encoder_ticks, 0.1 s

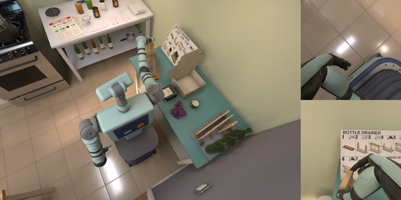R joints 67 19 36 51 100 86 -101, 680 -530 1017, 63 -28 -73, -38 -92 3, 29, tips 13 11 104, 13 68 105, 5 38 53. L joints -29 12 -4 64 63 -36 59, 33 268 468, 15 -77 -62, -1 -63 78, 81, tips 13 10 103, 18 -89 104, 3 -90 105. Torso joints 251. Base. Camera -309 46 2036, 36 -24 -90, -47 -88 4
2806,2262,2455,2631,3185,3023,893,29,13,11,104,13,68,105,5,38,53,1715,2189,2005,2774,2769,1644,2724,81,13,10,103,18,-89,104,3,-90,105,251,0,0,2048

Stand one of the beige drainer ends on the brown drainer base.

2803,2265,2462,2630,3195,3017,894,14,15,32,100,15,48,102,5,38,53,1715,2189,2004,2773,2769,1644,2723,81,13,10,103,18,-89,104,3,-89,105,251,0,0,2048
